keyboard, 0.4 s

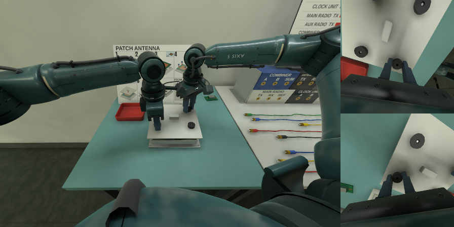R 79 312 381, 1 100 0, -77 0 -64, 27. L -48 312 289, 0 100 0, 13 0 -99, 27. Base. Head -16 42. Camera 1192, 0 67 74, 100 0 0

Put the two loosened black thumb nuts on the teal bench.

R> r1 k1 q48 x7 L> r1 q48 x6
